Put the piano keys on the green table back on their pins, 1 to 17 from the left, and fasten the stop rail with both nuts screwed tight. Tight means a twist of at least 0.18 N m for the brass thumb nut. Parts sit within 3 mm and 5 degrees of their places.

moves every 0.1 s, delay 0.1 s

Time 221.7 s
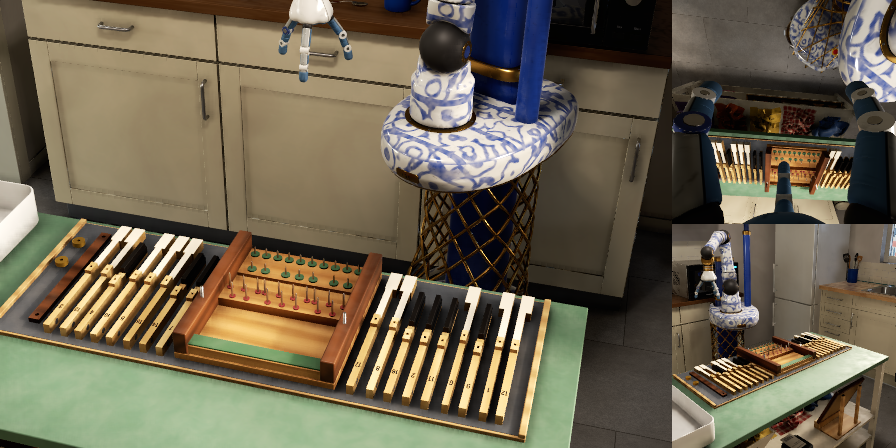C534 R488727744501600500576499435142t500418647i571541647m429541647e560643775

hold
B502499502
B508495508
B516490516
B524485525
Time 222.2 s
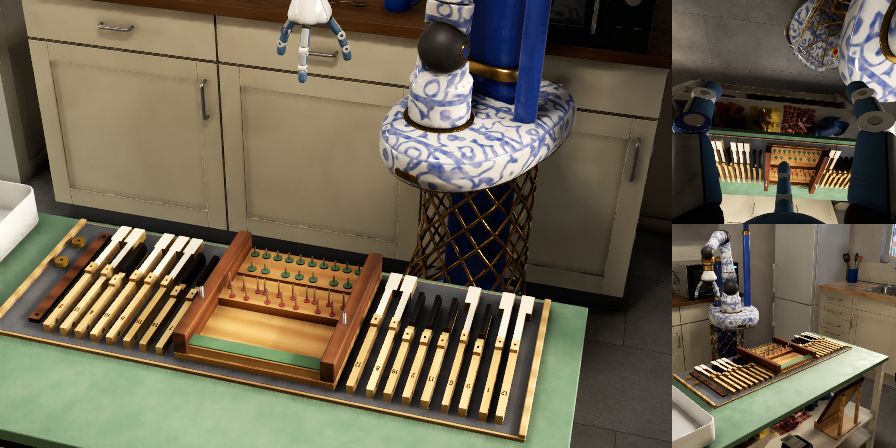C534 R486727742500600500577500436142t500418647i571541647m429541647e559643774

B531481532
B537477538
B542474544
B546472548
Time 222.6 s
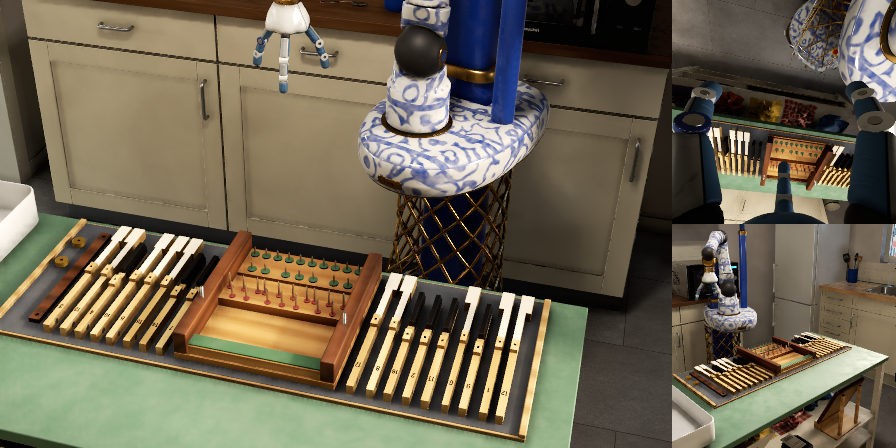C534 R475727730501600500583500444142t500418647i571541647m429541647e545643769

B549471550
B550470551
B550470551
B548471549
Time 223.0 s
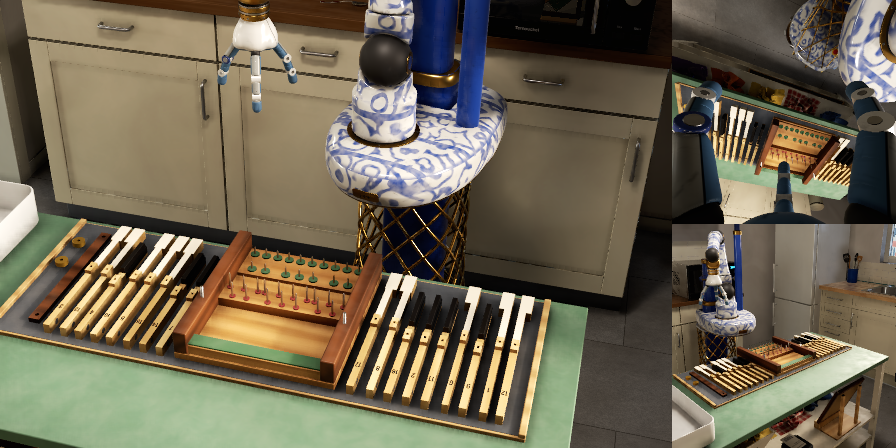C534 R458727705501600500591499458142t500418647i571541647m429541647e519643754

B544473545
B539476540
B533480534
B527484527
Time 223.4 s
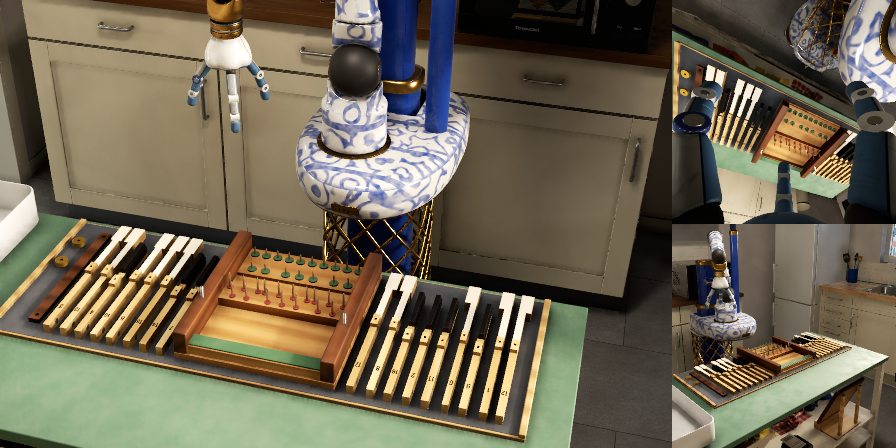C534 R449727686501600500595499469142t500418647i571541647m429541647e504643742

B519488519
B510493510
hold
hold
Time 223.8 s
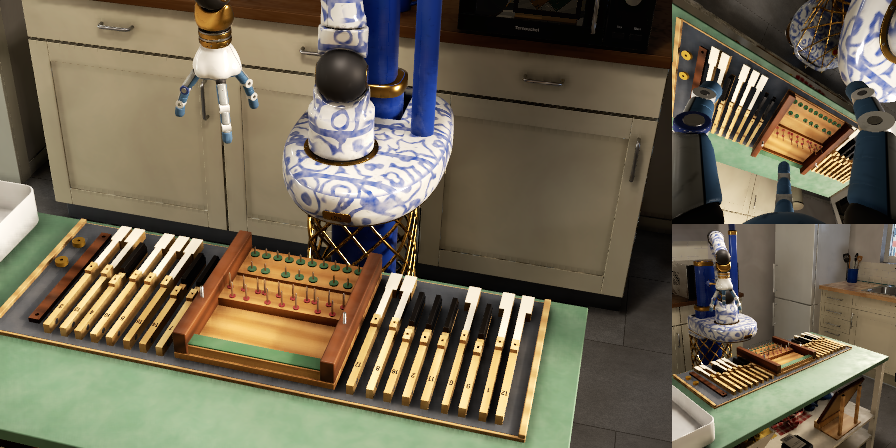C534 R446727680501600500596499473142t500418647i571541647m429541647e499643738

hold
hold
hold
hold
R506502496t500505500i495497500m505497500
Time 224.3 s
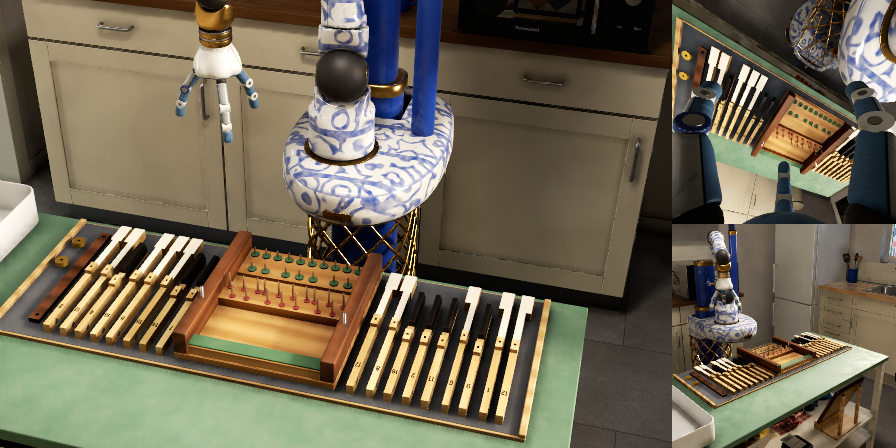C534 R446727680501600500596499473142t500418647i571541647m429541647e499643738

R512504491t500511500i491495500m509495500
R520506486t500511500i490494500m510494500
R525508483t500509499i491495499m509495499
R528509481t500507500i491495500m509495500
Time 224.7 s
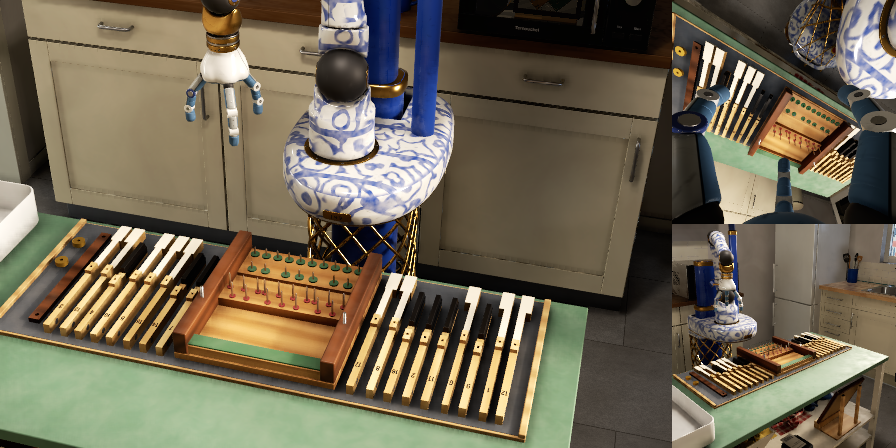C534 R452729676500600501596500473124t500429647i561535647m439535647e499643738

R528509480t500505500i490495500m510494500
R528509480t500506500i490494500m510494500
R528509481t500507500i490494500m510494500
R527509481t500508500i490494500m510494500
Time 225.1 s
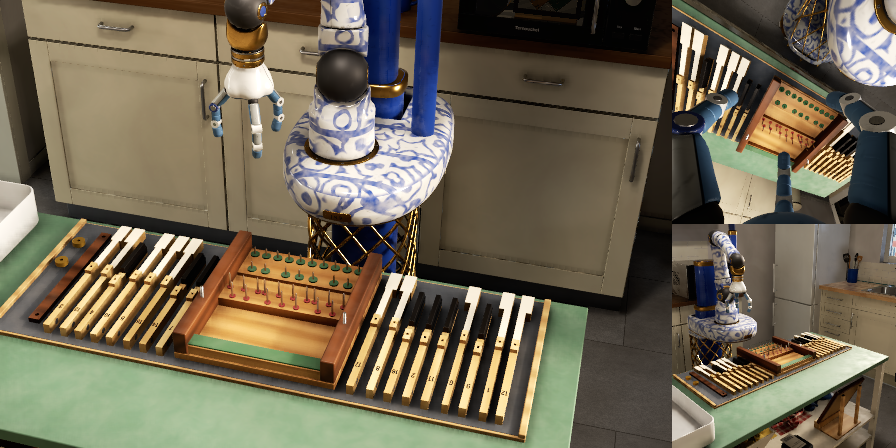C534 R462732669500600501596500473104t500436647i550529647m450529647e500643736

R527509481t500508500i490494500m510494500
R528509481499500500500t500508500i490494500m510494500
R528509481t500508500i490494500m510494500
R528508481t500509500i489494500m511494500
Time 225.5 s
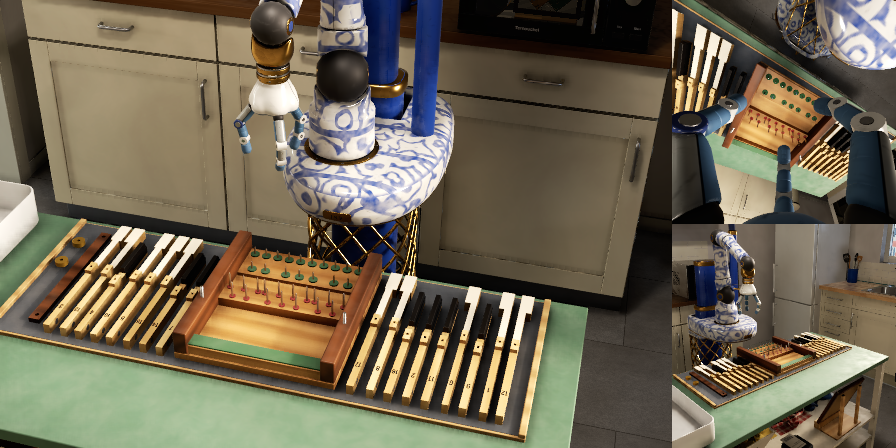C534 R475737660500600501596501473076t500448647i537521647m463521647e500642730

R528508481t500511500i489494500m511494500
R528509481t500512500i489494500m511494500
R527509481500500500500t500512500i489494500m511494500
R527509480t500512500i495497500m505497500
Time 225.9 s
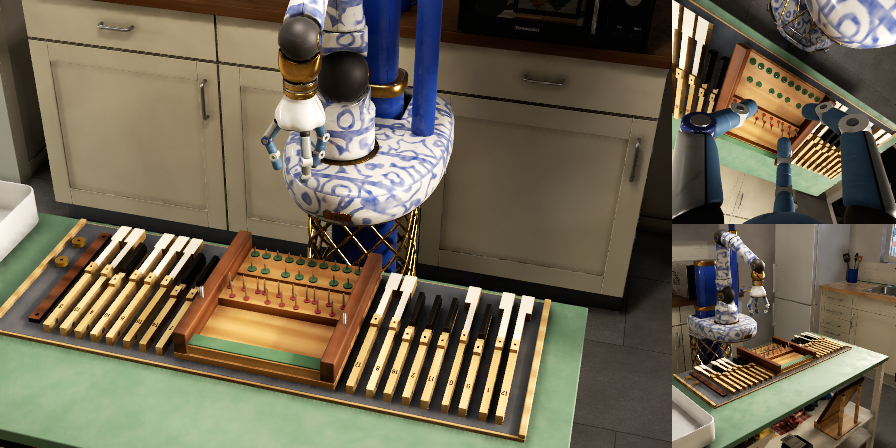C534 R487740653499600501596501473047t500461647i524514647m476514647e501642723

R528509480t500512500i495497500m505497500
R528509481t500512500
R528509482t500505498i490494496m510494496
R527509481499500500500t500502500i499499500m501499500
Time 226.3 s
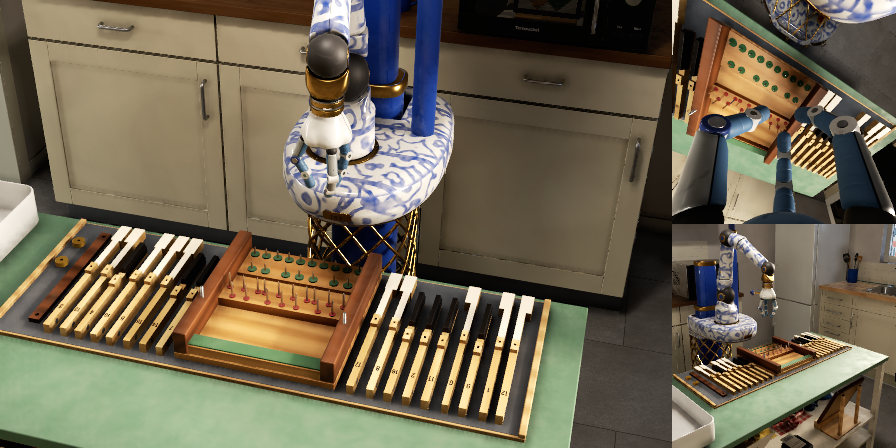C534 R499744645499600501596501473028t500476647i518511647m482511647e504643714

R527509481t500502500m499501500
R528509481
R528509481i502501500
R528509481t500501500
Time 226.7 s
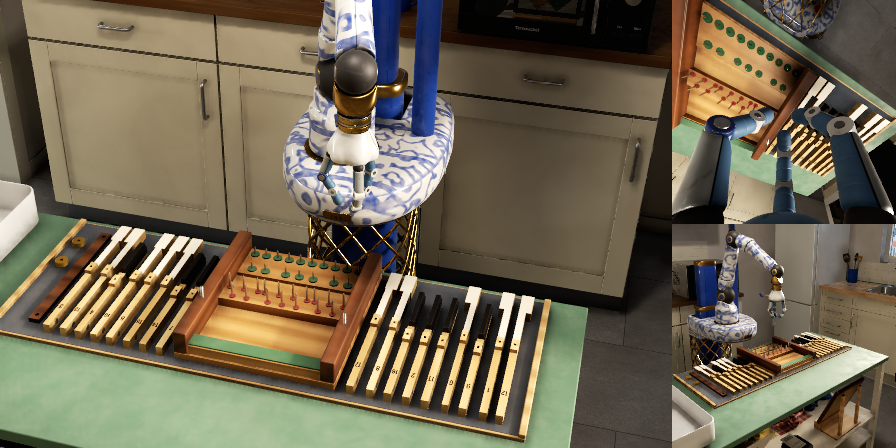C534 R509748638498600501596502473025t500478646i517510647m483510646e506644708

R528509481
R528509481500500500500
R527509481
R527509481
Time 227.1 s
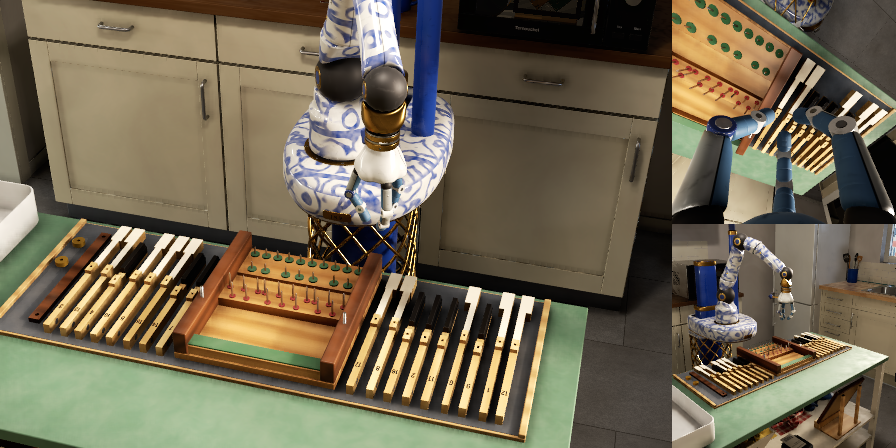C534 R522752629498600502596502473025t500479646i518510646m483510646e511648696

R528509481499500500500
R528509481
R527509481
R527509481
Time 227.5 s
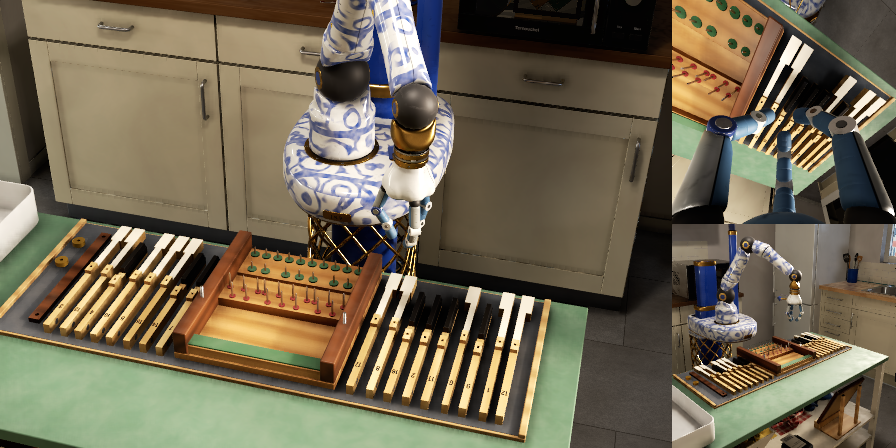C534 R533756621498600501596503472025t500479646i518510646m483510646e517653687

R528509481e518514482
R528509482
R528508482499500500500
R527509481
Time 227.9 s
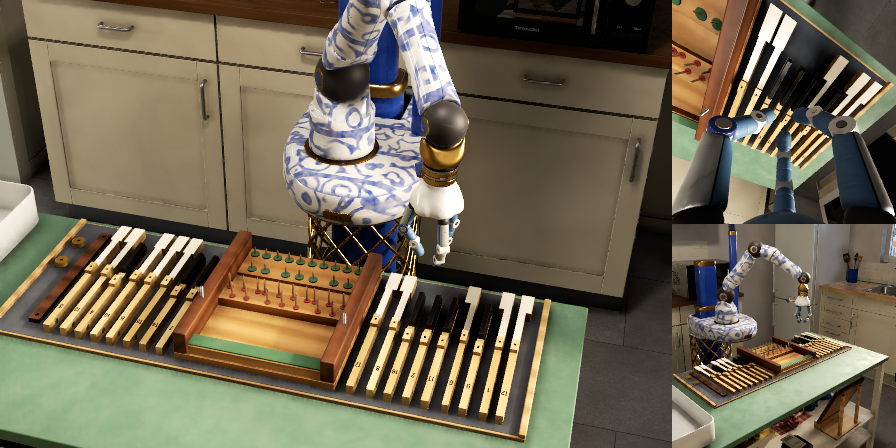C534 R545760613498600501596503472025t500479646i518510646m483510646e524660680

R527509481
R528510481
R527510481
R526512481
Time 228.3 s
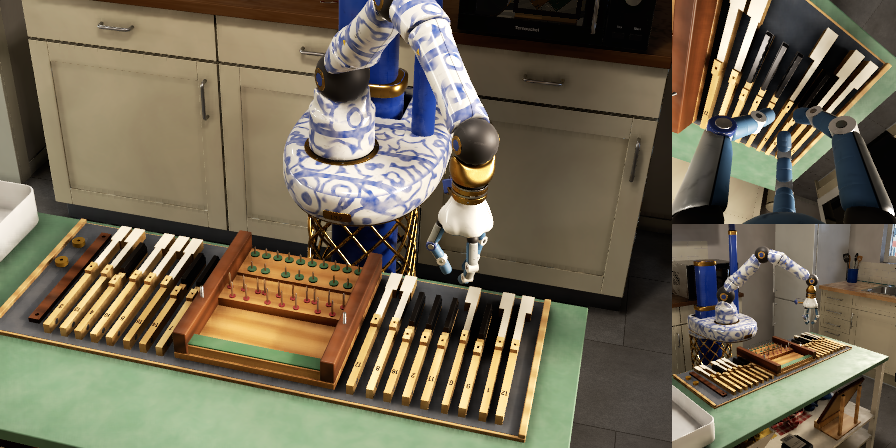C534 R556764605497600501596503472025t500479646i518510646m483510646e530668672

R526513483500500500500
R525517484
R523521485499500500500
R519525486
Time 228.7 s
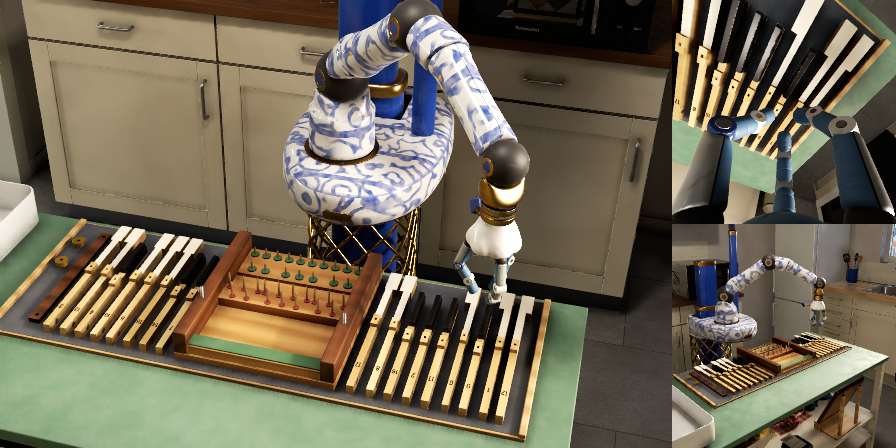C534 R567770598497600502596504472025t500479646i518510646m482510646e537680665

R516527489
R512528492
R507527495
R503522497
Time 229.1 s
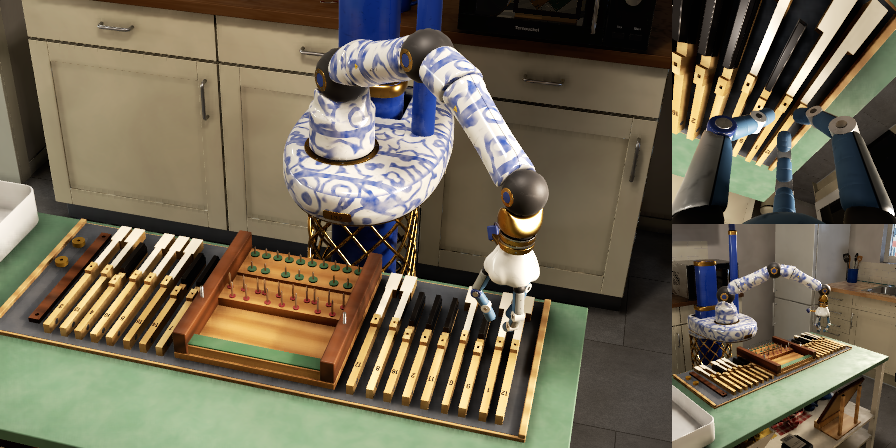C534 R573781594497600501596504472025t500479646i518510646m482510646e540690660

R501515499
R500507500
hold
hold
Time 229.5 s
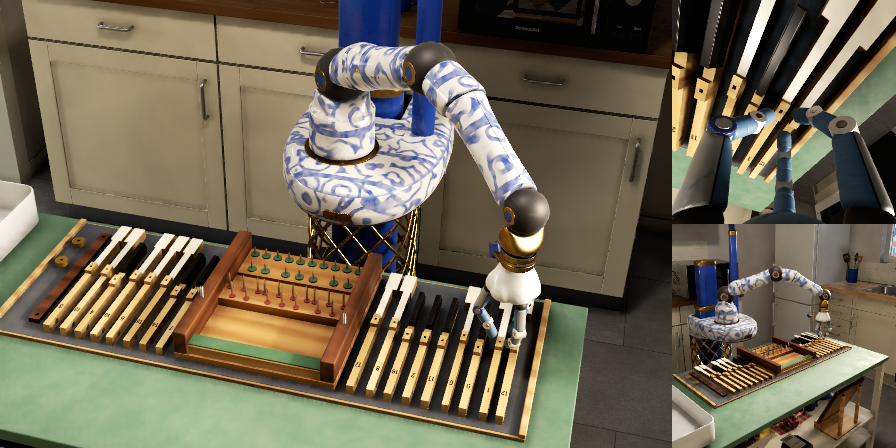C534 R573787593497600501596503472025t500479646i518510646m482510646e541692659

hold
hold
R499503501500500499500
R499506502
R498509503500500498500
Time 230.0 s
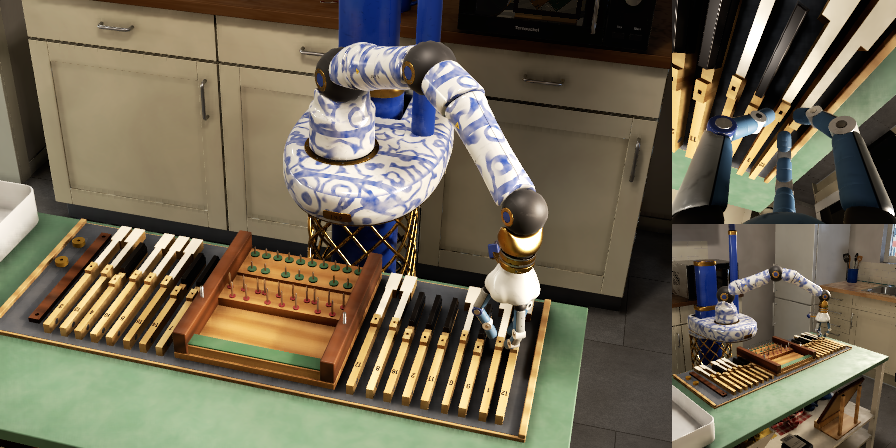C534 R573788594498600501596502472025t500479646i518510646m482510646e541692659

R499511503500500498500
R499510501
R500507500500500499500
R500504500
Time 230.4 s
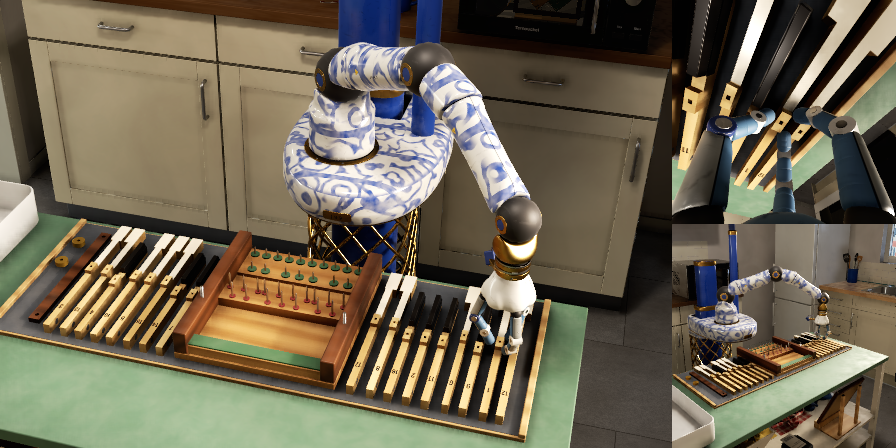C534 R573792594500600501596500472025t500479646i518510646m482510646e540693659

hold
hold
Rt500502500i498499500m502499500
Rt500508500i493496500m504498500
Rt500504500i496498500
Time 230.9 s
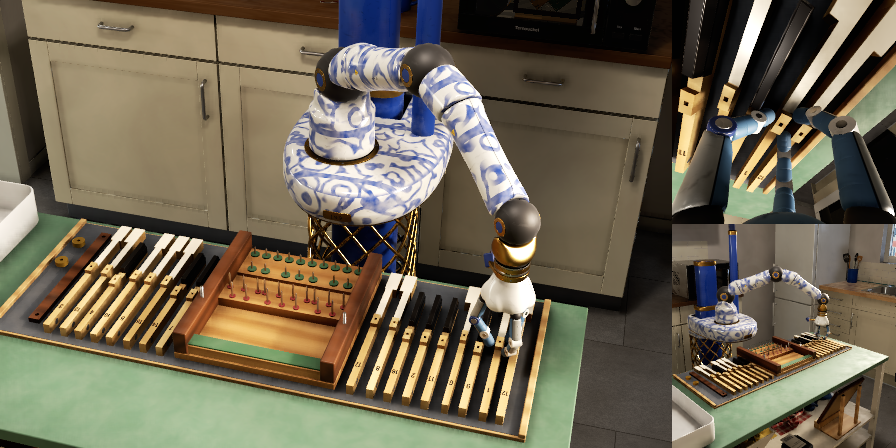C534 R573793594500600501596500472024t500480646i518510646m483510646e540693658

Rt500505500i498499500m504498500
Rt500505497i494496496m506496497
Rt500515492i482489489m517489489
Rt500523486i473483480m526484480
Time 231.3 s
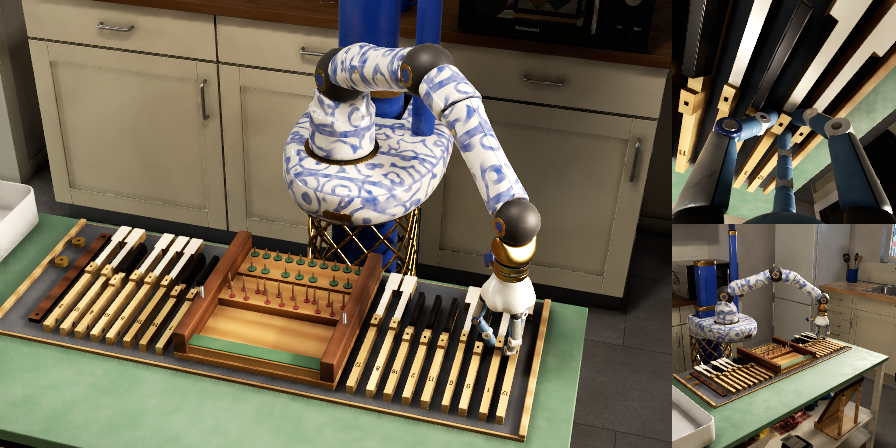C534 R573793594500600501596500472015t500484647i512508646m488509646e540693658

Rt500524485i476483480m524484480
R500499500t500526484i482484484m518484485
R500497500t500525485i480484482m520484483
R500494500
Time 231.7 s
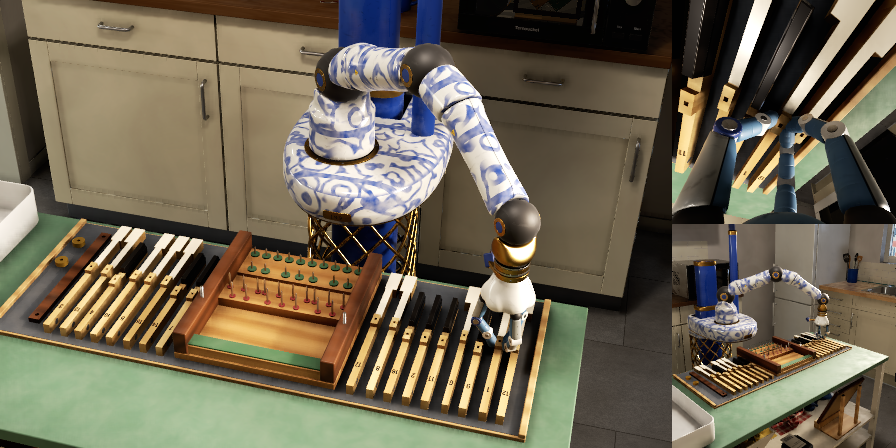C534 R573793594500600501596500472006t500485646i505507642m495507642e540693658

R500489500
R500484500
R500482500
R500484500
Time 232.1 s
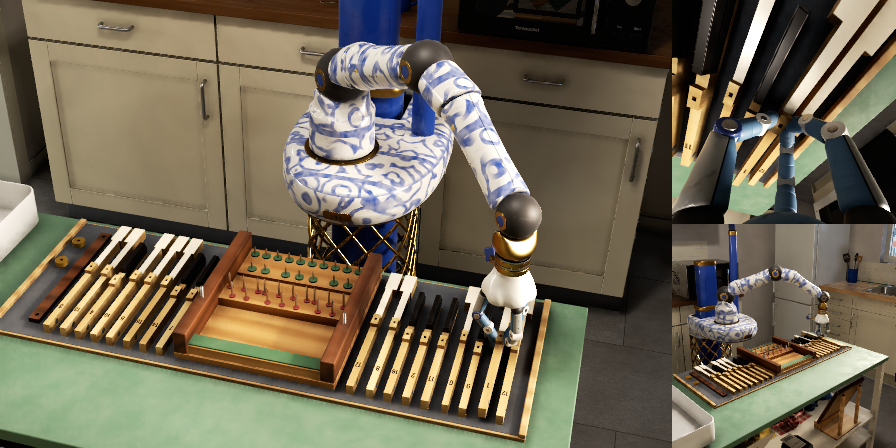C534 R573788594500600501596500472006t500485646i505508642m495508642e539690660

R500489500
R500493500
hold
hold
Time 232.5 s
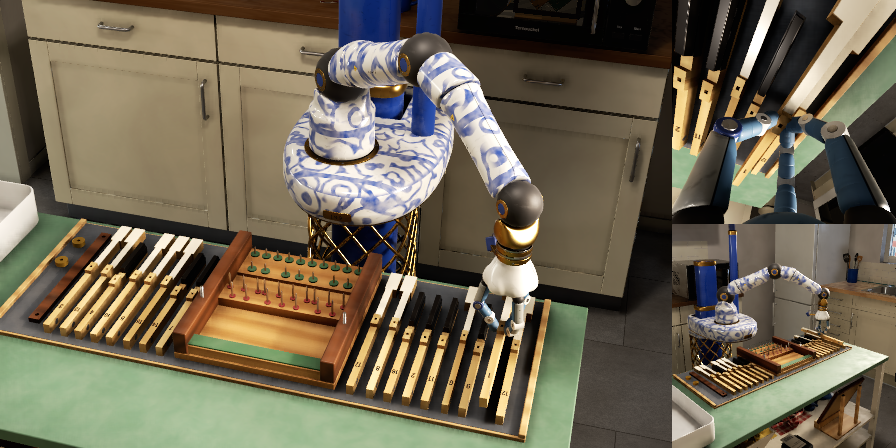C534 R573784594500600501596500472006t500485646i505508642m495507642e539688660

hold
R499492500
R497483501
R489471504499500501500
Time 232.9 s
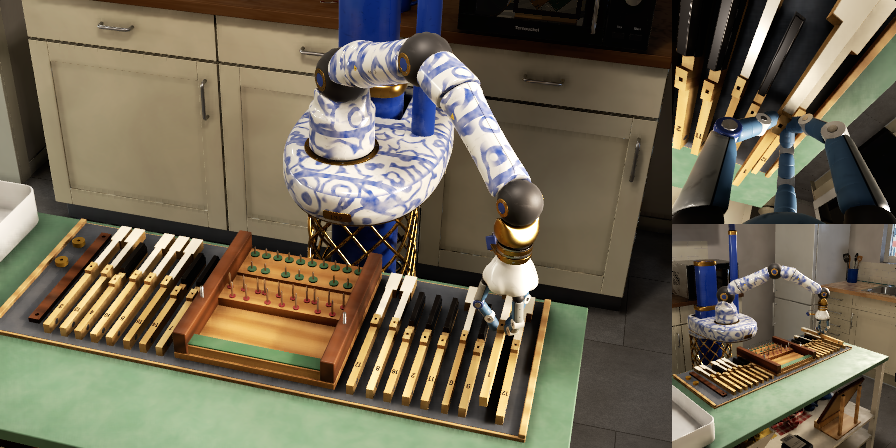C534 R573783594500600501596500472006t500485646i505508642m495507642e539688660

R479466507
R464472512499500501500
R452484516499500502500e480465519
R446493518499500502500e479468520
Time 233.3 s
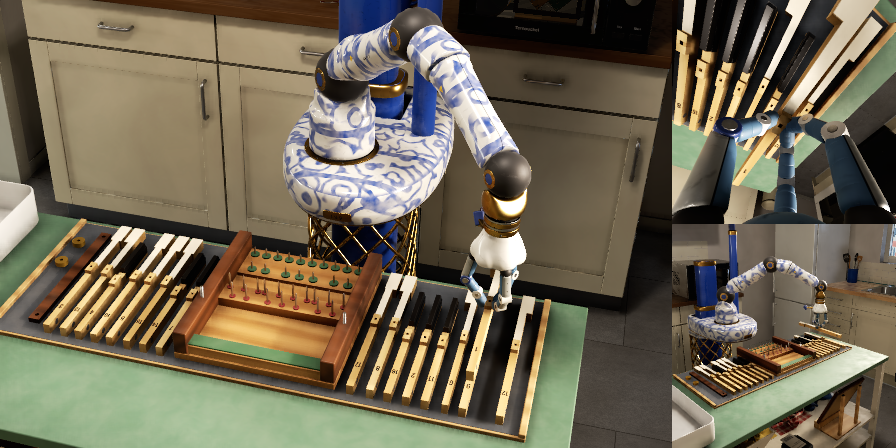C534 R562770598499600499596501472006t500485646i505508642m495507642e531673668

R445498519498500502500
R444500518498500502500
R444499519499499502500
R444499519499499502500
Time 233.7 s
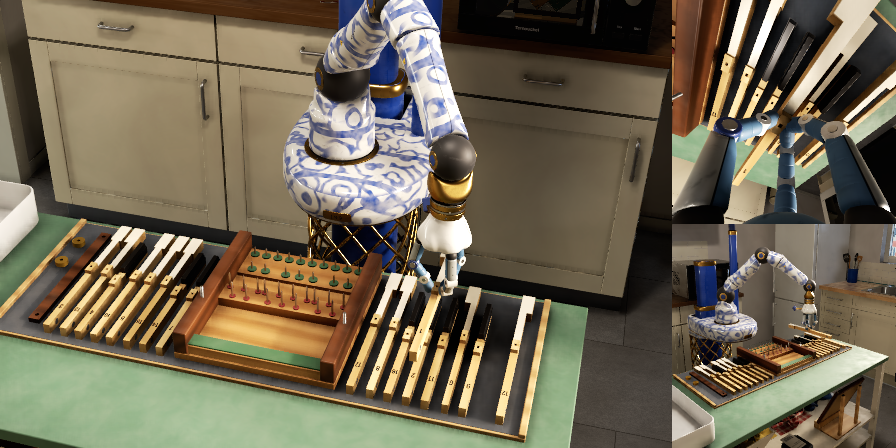C534 R539770605497600496596502472006t500485646i505508642m495507642e521662675

R445500518499500503500
R448500517499500503500
R453501516499500502500
R460504514
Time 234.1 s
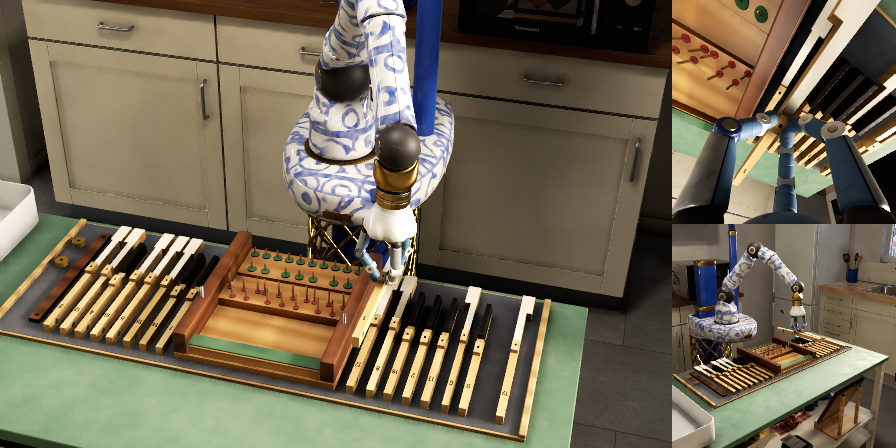C534 R517770613494600494596504473006t500485646i505508642m495507642e512656681

R469507511500500501500
R480509506
R490510503
R496506501
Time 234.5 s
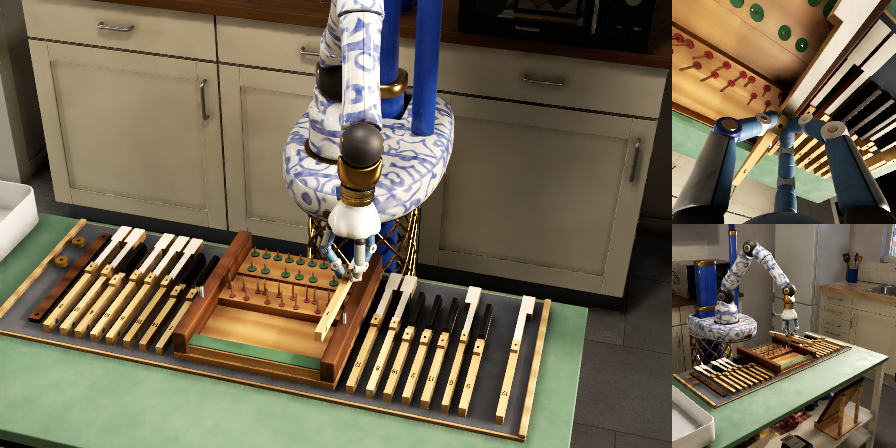C534 R505773617494600493596504473006t500485646i505508642m495507642e509656681

hold
hold
hold
hold
R500500500
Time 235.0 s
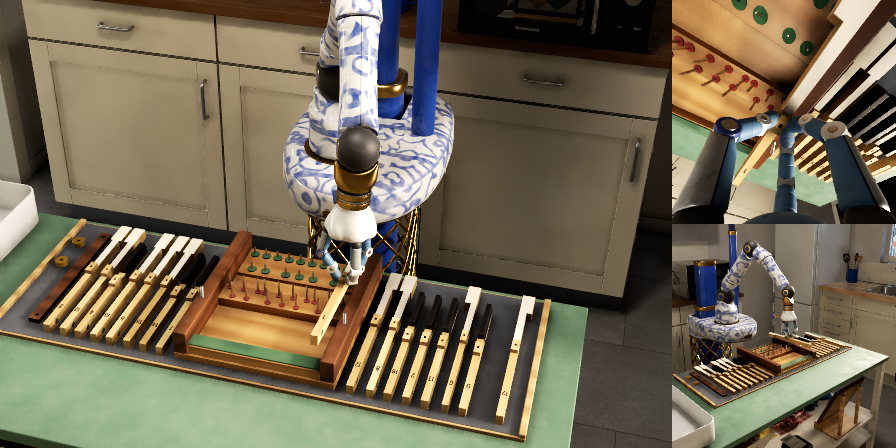C534 R505774617493600493596504473006t500485646i505508642m495507642e509656681

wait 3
R500500500
R501502499499499500500
R501504499
R500505500
R500506500
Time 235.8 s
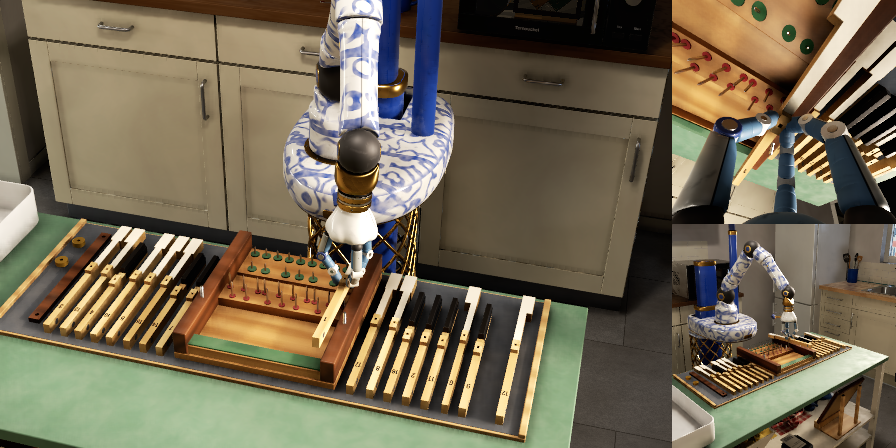C534 R505775616494600492596504474006t500485646i505508642m495507642e509657680

R500506500
R500505500
R500504500
R500504500
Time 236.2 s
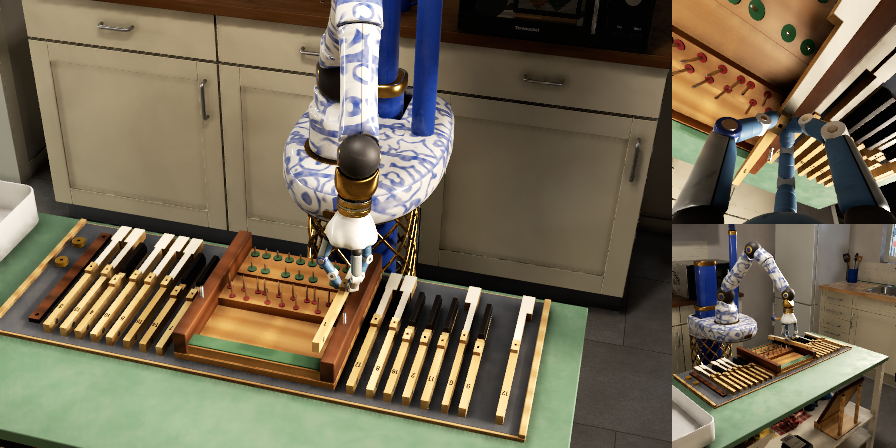C534 R505778616494600493596504474006t500485646i505508642m495507642e509657679

R500505500
R500505500
R500505500
R500505500
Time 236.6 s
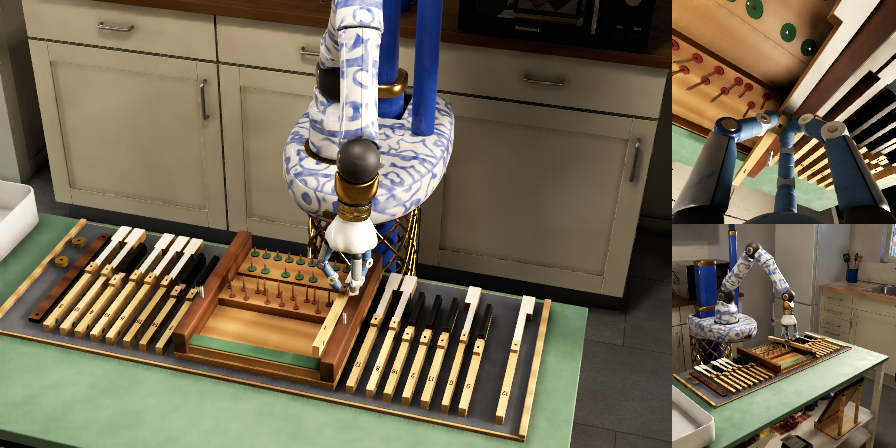C534 R505780616494600492596504474006t500485646i505508642m494507642e509658677

R500505500
R500504500
hold
hold
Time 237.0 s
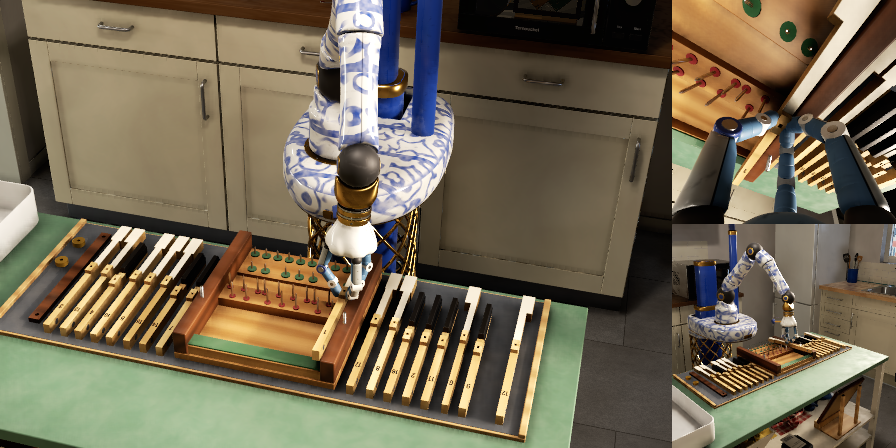C534 R505782616494600492596504474006t500485646i505508642m494507642e509659676

Ri480484483
hold
Rt500513494i489491493m511491493
Rt500499500i499500500m501500500
Ri501500500m499500500
Rt500499500i502501500m499501500
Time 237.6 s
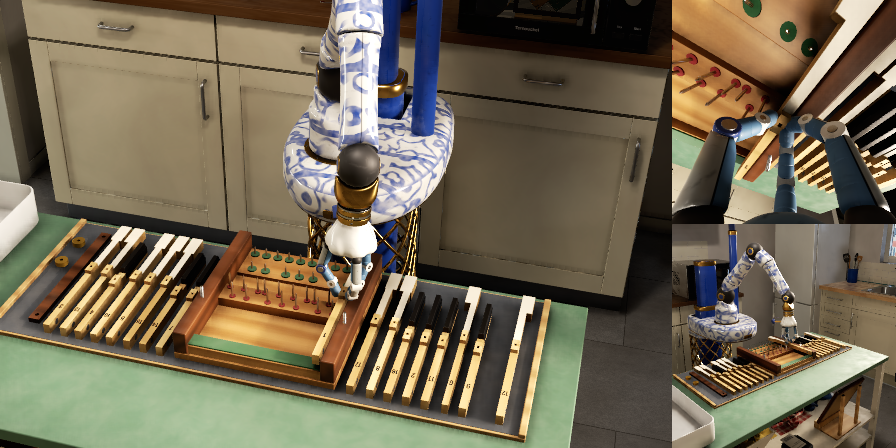C534 R505782616494599492596504474009t500482647i505508643m493508644e509659676

Rt500499499i502501500m499501499
Rt500498499i503502500m499501499
Rt500495499i508503502m493503501
Rt500495500i513503503m491503502
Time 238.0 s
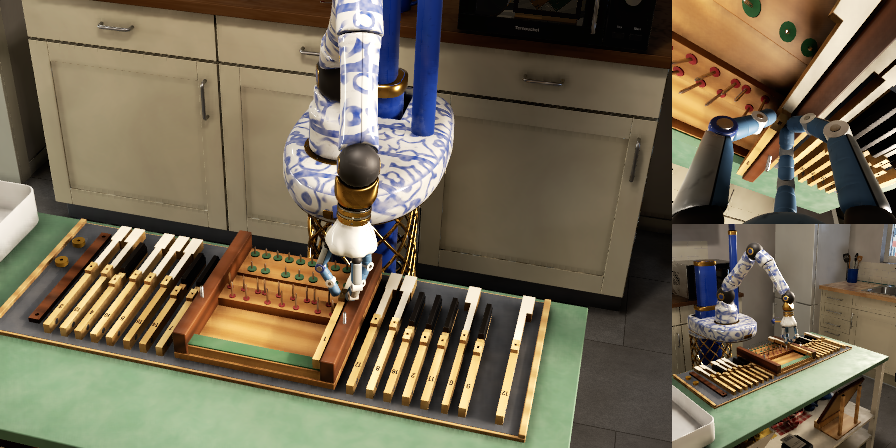C534 R505782616494599492596504474013t500481646i507509642m491509643e509659676

Rt500497501i515504505m491502503
Ri516504505m494501502
R501498500i515504505m496501502
R503491499i516505505
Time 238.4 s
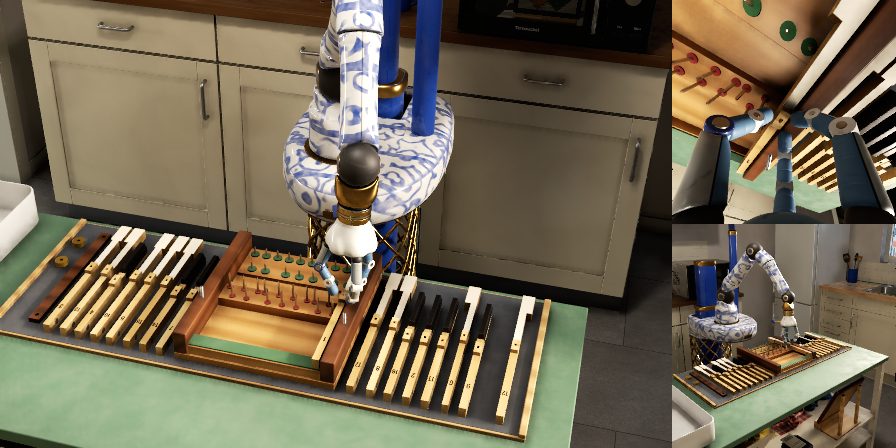C534 R505781616494600492596504474027t500477647i517510644m481512646e509659677

R508487497500506500500t500501500i505502503m499500501
R513486493499517500500t500508497i489495496m508494496e516499505
R517489491498528499500t500514494i477489490m517490491
R518493490498534499500t500501501i496499500m500500501
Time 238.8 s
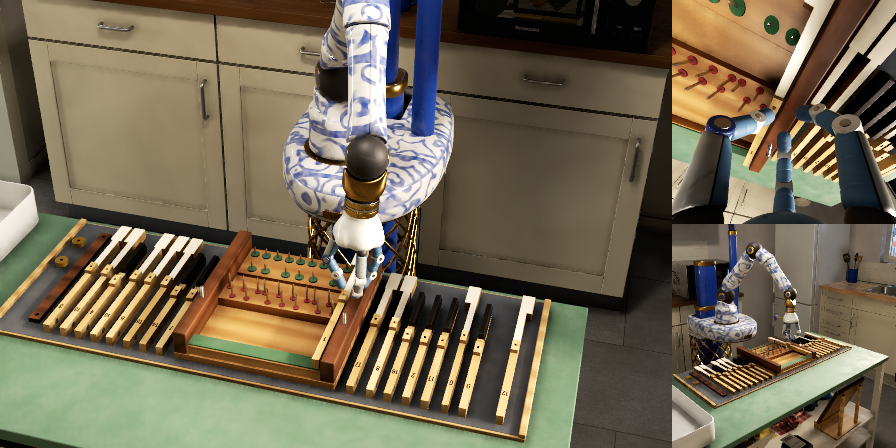C534 R509776614493599493591504459022t500482645i518510645m485509645e512658678

R516497491498537499500t500500501i499500501m500500501
R514498492498538498500t500493503i507505504m492505504
R514499493498538498500m495503502
R513499493498538498500m496502502
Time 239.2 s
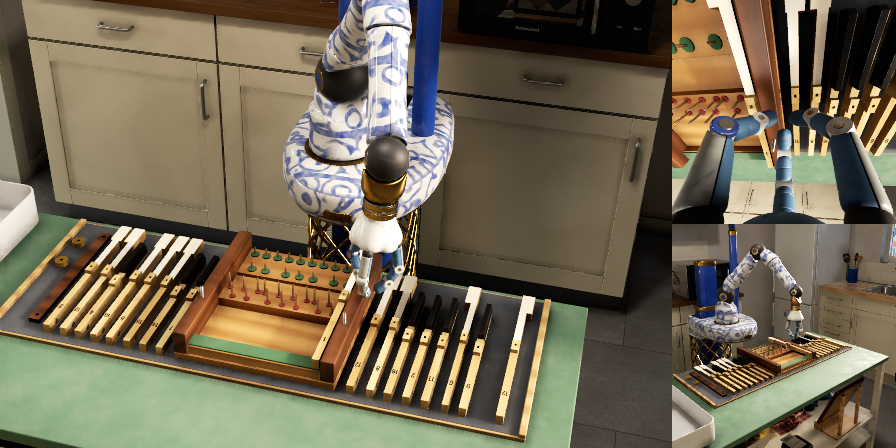C534 R516775610491599495552501414022t500481646i516510646m484509646e522661677

R513500493497539499500
R512500493497539499500i501500501
R512500493498538498500
R512500493498538498500
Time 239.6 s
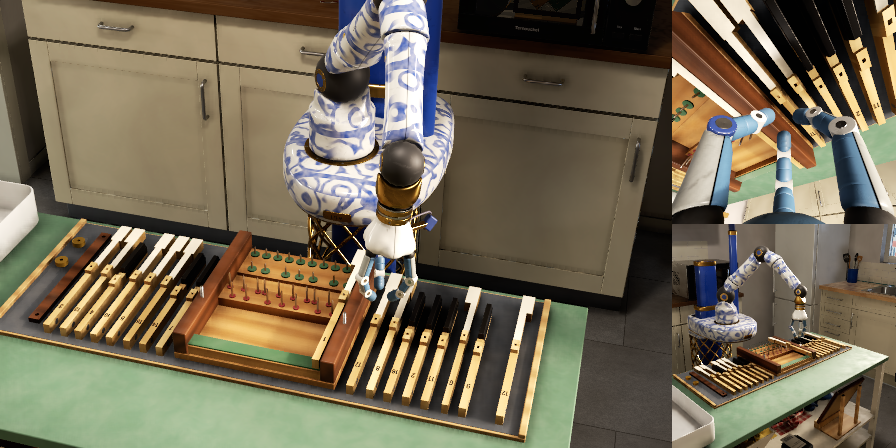C534 R521775608490599497505497400025t500479646i517510646m482510647e527664676

R512500494498538498500e519510498
R512499494497538499500
R512500494497538499500
R511500494498538498500
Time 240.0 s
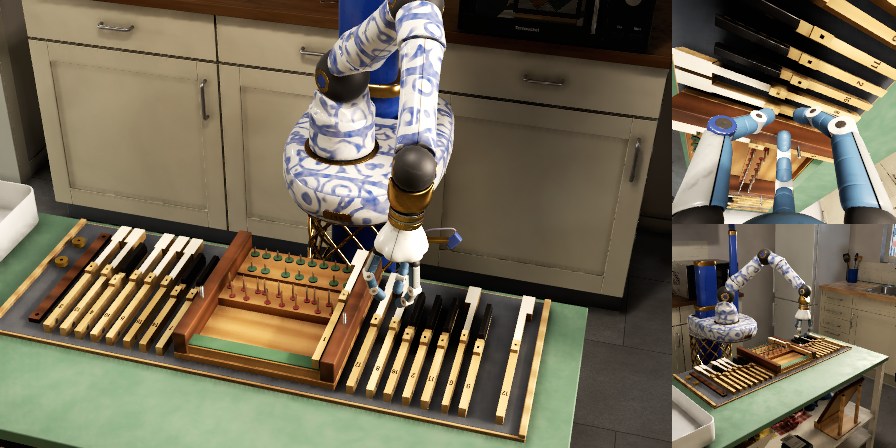C534 R526775605491600500446495416025t500479646i518510647m482510647e536669674

R511501494498538498500
R512502493498538498500
R513503493498538499500
R512504493498538499500
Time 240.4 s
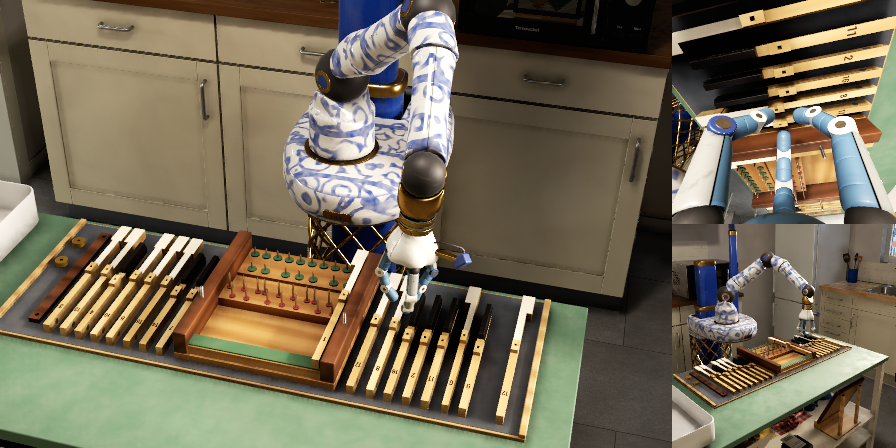C534 R531775602493600502413495451025t500479646i518510647m482510647e540673673

R512506493497538499500
R512509494497538498500
R512513494497535498500
R509518495498530499500
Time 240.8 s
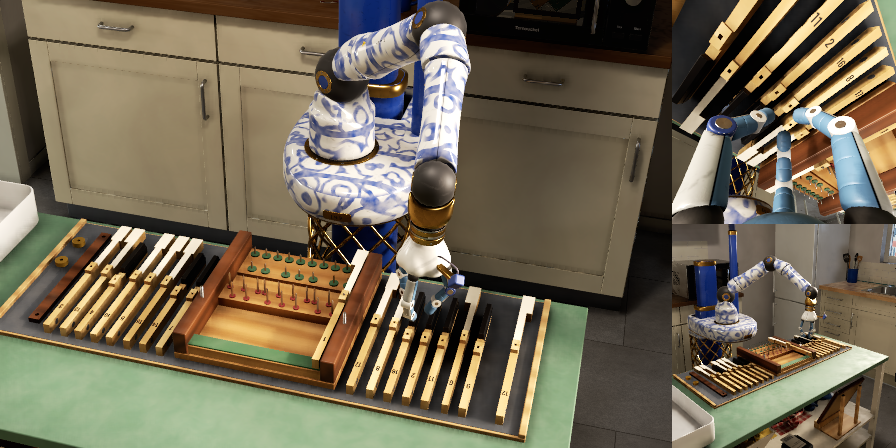C534 R536779599496600501401496510025t500479646i518510647m482510647e546680671

R506519497499521499500e511517495
R504516498499510499500e507512497
R502510499
R500505500
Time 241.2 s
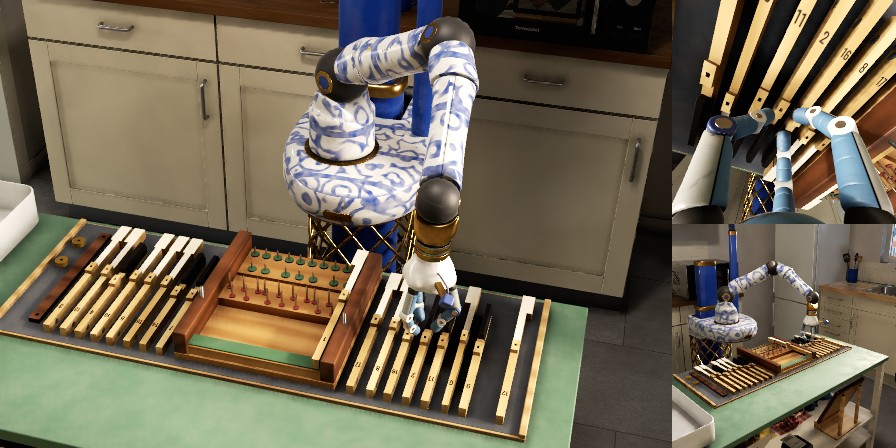C534 R538786598497600501404496529025t500479646i518510647m482510647e549685669

hold
hold
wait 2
R499503500500500499500
R499507499500500498500
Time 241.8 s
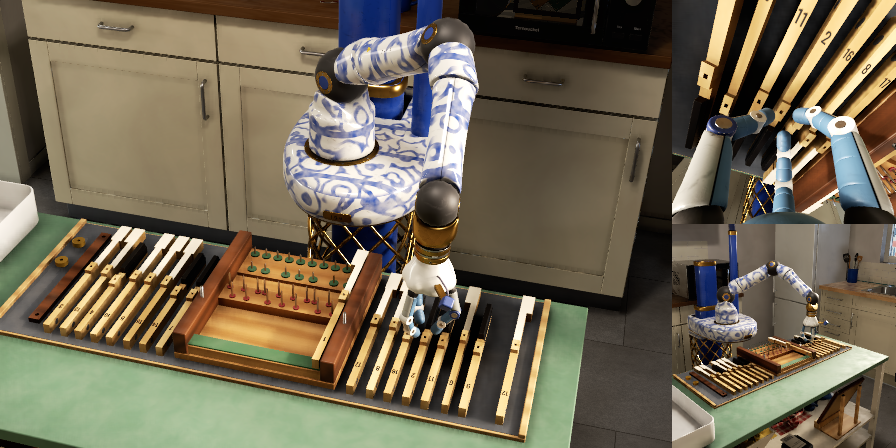C534 R538786598497600501404497529025t500479646i518510647m482510647e549685669

R499510498500500497500
R499511499499500497500
R499510500
R499508500
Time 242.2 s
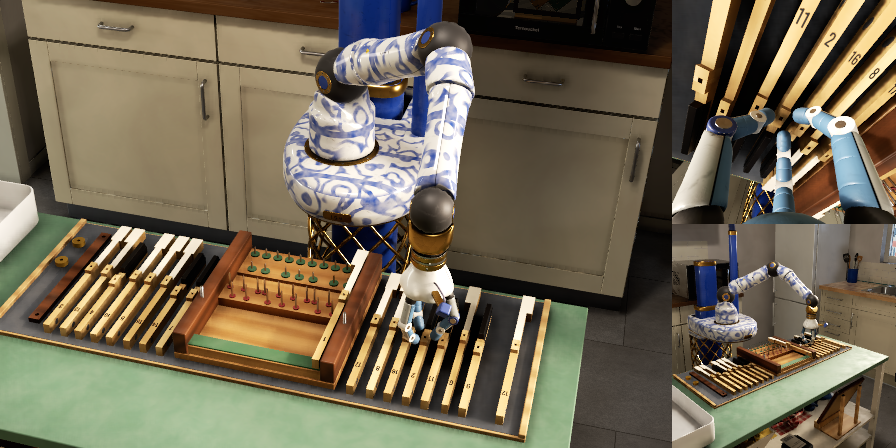C534 R538791598501600500404500529025t500479646i518510647m482510647e547687667

hold
R500501500
hold
Rt500505500i495497500m504498500
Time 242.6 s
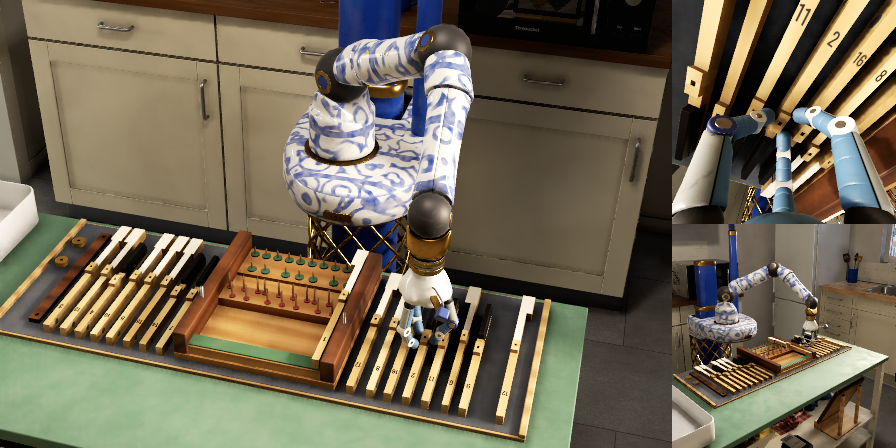C534 R538792598501600500404500529025t500479646i518510647m483510647e547687667

Rt500509500m504498500
Rt500504500i495497500m505498500
Rt500501499i498498499m502499499
Rt500509495i487491492m512492493
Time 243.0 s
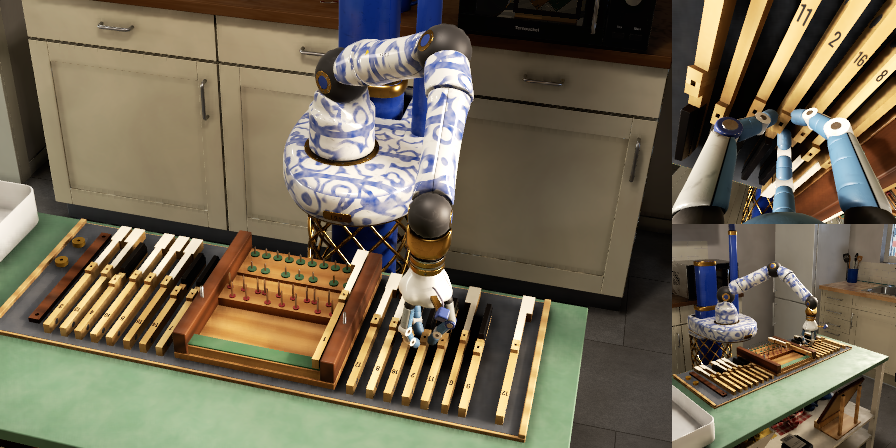C534 R538792598501600500404501529018t500483647i514509648m486509647e547687667

Rt500519489i477486483m522486484
Rt500525484i473483478m526483479
Rt500526484i483484485m517484485
R500498500t500525485i480484482m520485483
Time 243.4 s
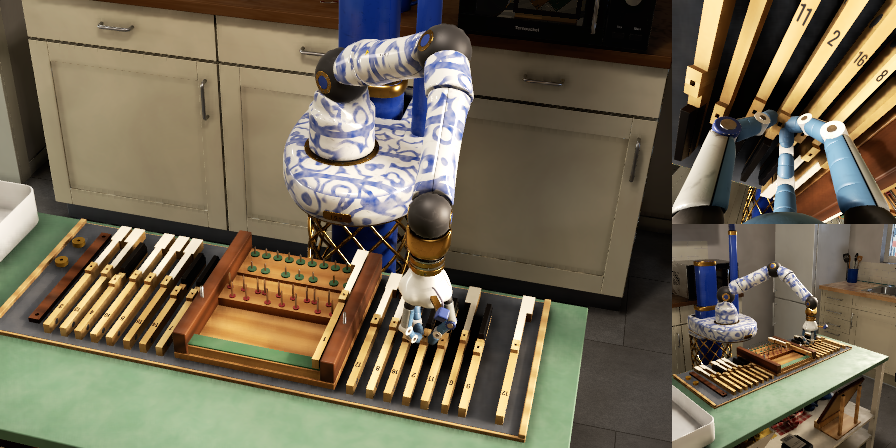C534 R538792598501600500404500529006t500484646i505507643m495507642e547687667

R500496500t500524486
R500491500
R500486500
R499484500
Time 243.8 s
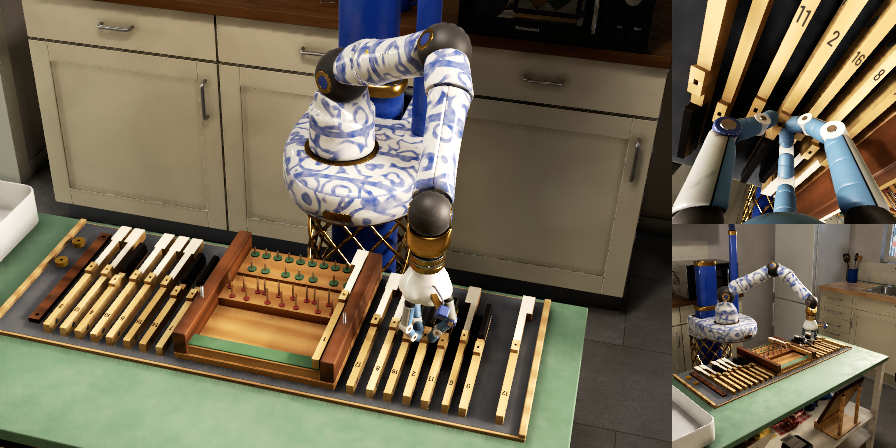C534 R538791598501600500404501529006t500484646i505507643m495507642e547686667

R499483500
R500486500
R501491500
R500496500
